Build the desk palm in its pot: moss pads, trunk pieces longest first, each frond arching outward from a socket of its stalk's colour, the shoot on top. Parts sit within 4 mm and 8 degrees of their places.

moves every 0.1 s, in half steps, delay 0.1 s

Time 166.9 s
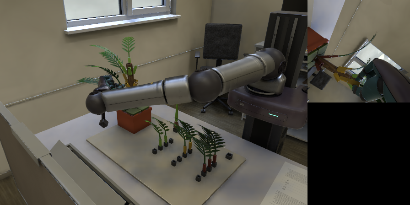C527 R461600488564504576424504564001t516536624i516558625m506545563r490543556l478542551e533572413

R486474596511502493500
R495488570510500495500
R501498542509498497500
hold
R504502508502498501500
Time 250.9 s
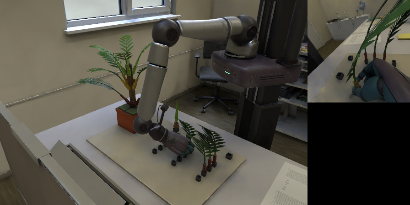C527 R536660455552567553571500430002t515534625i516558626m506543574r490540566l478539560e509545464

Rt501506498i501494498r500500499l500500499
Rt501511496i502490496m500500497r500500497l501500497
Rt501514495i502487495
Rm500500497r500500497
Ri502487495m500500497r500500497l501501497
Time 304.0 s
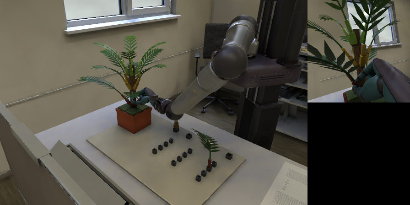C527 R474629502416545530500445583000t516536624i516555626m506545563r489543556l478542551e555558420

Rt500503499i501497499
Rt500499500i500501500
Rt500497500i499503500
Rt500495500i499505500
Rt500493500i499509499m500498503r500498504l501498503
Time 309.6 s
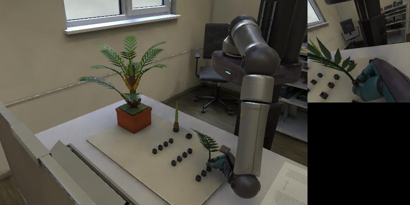C527 R553660427444557560570495571000t515535624i517554626m506543571r490540563l479539557e574557414

Rt501513496i502488495m500500497r500500497
Ri502488495m500500497r500500497l500500498
Ri502488495m500500497r500501497l500500498
hold
R498490499i502488495m500500497r500501497l500501498
R498474499
R496460499
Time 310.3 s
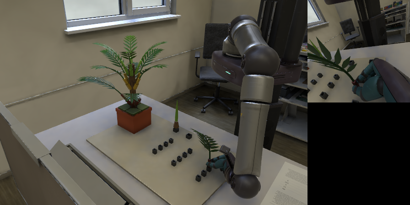C527 R553660427444557560570495571000t515535625i516554626m506543565r490541558l478540553e574556414

R497450501m500501498r500501499l500501499
R498454506496504499500i502490496l500501499
R496462511490510499500
R493470521477520499500i501492496m500501499r500501499
R488474532462530500500e456400520
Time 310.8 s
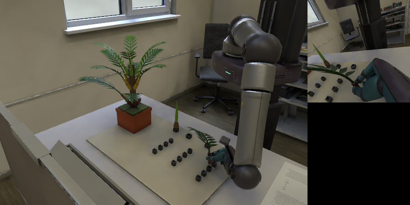C527 R552651428446559559572497569000t514534625i517552626m506544563r490542557l478542551e571544414

R484476543451542501500
R482478549442550503500t503516495
R481478553438554503500
R480478555437556505500
R479478558439558508500
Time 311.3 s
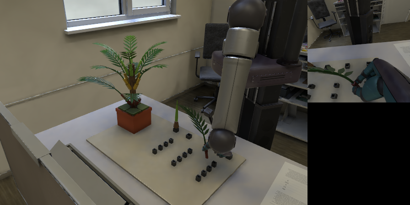C527 R549647436462579548590519539000t514534625i516552626m506545563r490542556l478542551e555518425

R481476559440560510500
R479474560443562513500e410410623
R479472560446564516500
R476470562452566518500
R474468561454566519500
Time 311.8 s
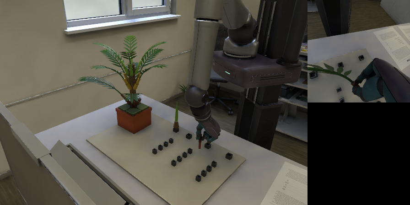C527 R545643448471592526593533486000t515534625i516552626m506545563r490542556l478542551e536499452

R473468559459566516500
R472470556464564516500
R470474553467560511500
R466476552470560509500
R465478552469558505500t504516495i501492497r499501500
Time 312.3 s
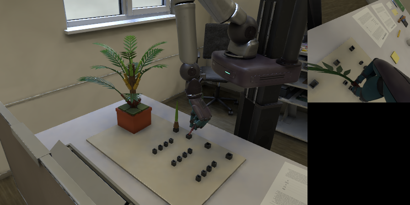C527 R539637459470595513571531437000t515534625i516552626m506545563r490542556l478542551e519496496

R465478550470556501500
R463480549471556499500
R460482552468558494500
R454484559465562491500
R448484565460566487500
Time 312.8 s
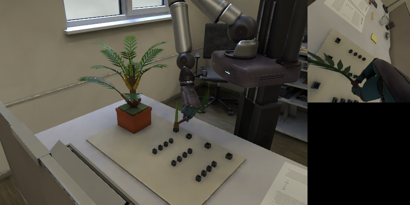C527 R531633468475597504538514408000t516534625i516552626m506545563r490543556l478542551e526506543

R443484568457568484500
R441482572453568483500e646578660
R438482575452566480500
R438482577450564478500
R437482579448562477500
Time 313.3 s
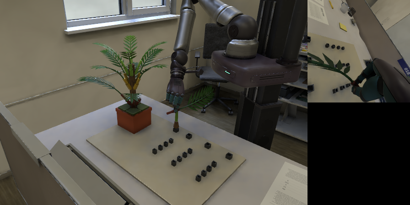C527 R520630481483597485494484401000t516534625i516552626m506545563r489543556l478542551e549519571

R436480580447562477500
R437478585445560476500e592552542
R437476587443558475500e571540529
R436476589441554475500
R434478588439552474500
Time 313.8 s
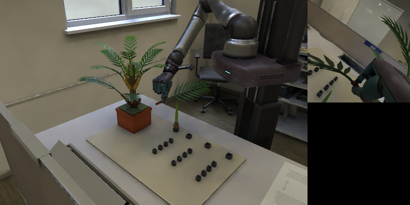C527 R505624499487586451445452431000t516534625i516552626m506545563r489543556l478542551e572531584

R438482583439550474500
R440490577437546474500
R446498563441540475500
R456508547447530477500
R466512527458522480500
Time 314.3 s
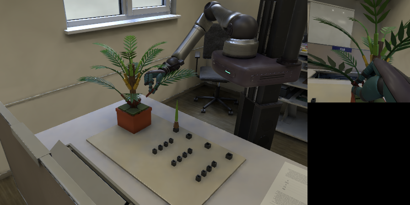C527 R492621514480560423419445479000t516534625i516552626m506545563r489543556l478542551e577544587

R479514514471512486500t502517494i501493497
R488510505482508492500
hold
hold
hold
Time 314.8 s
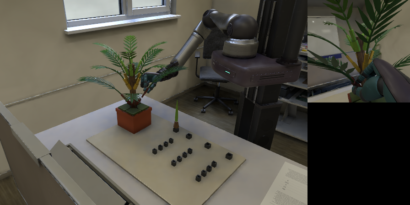C527 R488622517477547415414450495000t516534625i516552626m506545563r489543556l478542551e576550587

hold
hold
R501500496
R502500494
hold
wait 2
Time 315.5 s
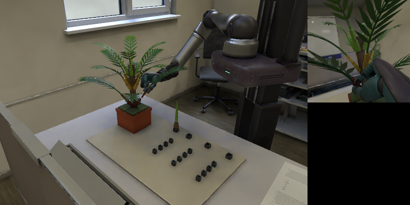C527 R488622516477547415414450495000t516534625i516552626m506545563r489543556l478542551e576550587

hold
R501500498499498502500
R501502498501498504500
R499506497500498506500
R498506499499498508500
R496508499500498506500
R494508500
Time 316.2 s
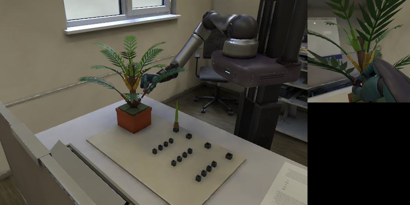C527 R487623516477546414416447494000t516534625i516553626m506545563r489543556l478542551e576553586

R494510498
R494510498
R494510498
R492510498
R492510498
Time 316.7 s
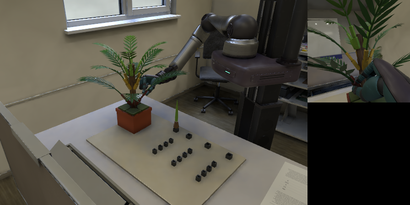C527 R486626516477546414416446494000t515534625i516553626m506545563r489543556l478542551e574555586

R492510498
R494510498
R494510498
R494510498
R492510498
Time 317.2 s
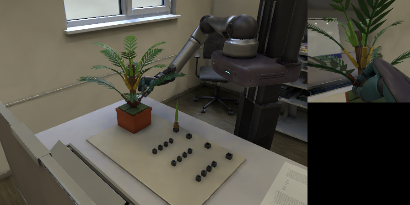C527 R484628516477546414416446494000t515534625i516553626m506545563r489543556l478542551e572557585

R495508496500502500500
R500504494500506500500
Re504500501
R504498495
hold
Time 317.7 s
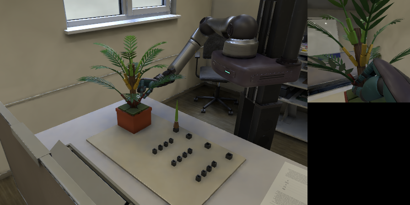C527 R483629516474546415416446496000t515534625i516553626m506545563r489543556l478542551e572558585

hold
hold
hold
Rt502510497i501495498
Rt500502500i500499500
Rt500498500i500502501
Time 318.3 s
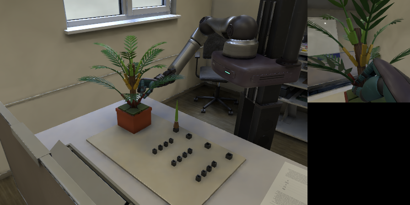C527 R483629515474546415416446496001t515534625i516553626m506545563r489543556l478542551e572558585

Rt500497500i499504501
Rt500493499i498510500m500499502r500499501l500499501
Rt500492499i498517500m500499506r500500503l500498504
Rt500497500i499509499m500499507r500498506l500499503
Rt500502500i500503499m500500503r500499503l501498503
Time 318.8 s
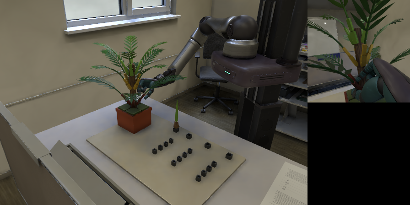C527 R483629515474546415416446496015t515526624i515567626m507544568r490542559l478540554e572558585

R503496505t500504500i500497499m500498504r501497504l501499504
R507488519m500499504r501498504l501499504
R512480533t500498500i500502500m500499504
R515478538502500501500r500500502
R520484536506496502500m500501502r499501501l500500501
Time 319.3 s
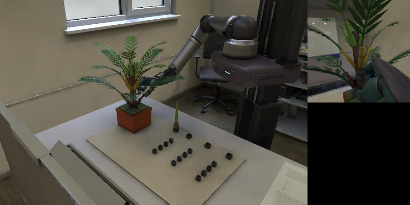C527 R485627520474546415416446496012t515528624i515566626m507542573r491539565l479539559e574554586

R528494530513490506500r499501501
R540506525521484513500
R557516525534474519500r500500501
R574522526543466524500
R588526528551458531500
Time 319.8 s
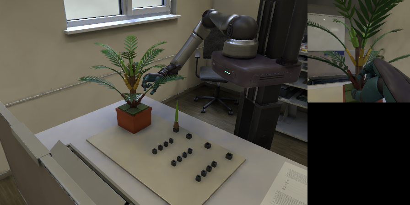C527 R492628526479556420422441479014t515527624i515567626m507543574r490540566l478539559e575549586

R598528529554452534500
R601526526554448534500
R605524521552444534500
R604520516550442535500
R605516513548438534500
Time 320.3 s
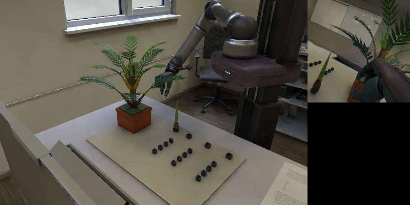C527 R515635533487581443457444430014t515527624i515567626m507543574r490540566l478539559e578536586

R603512508546436534500
R600508503544434533500
R595504497542432532500
R591500491539430529500
R585496483537428529500
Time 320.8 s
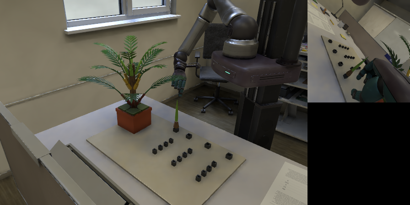C527 R534637535488592463503464407014t515527624i515567626m507543574r490540566l478539559e580525584

R577492476536428526500
R569488468534426524500e455420458
R559484460532426519500e445426455
R548482455531424514500e441436456
R537482451530428512500e446452460
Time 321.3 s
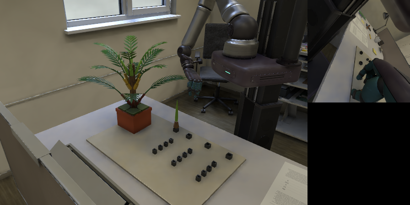C527 R550635529486597482561494421014t515527624i515567626m507543574r490540566l478539559e572507575

R526482452528434511500e438458457
R518484451525442508500
R510486455523450505500
R506488456522452503500
R503488453522452503500
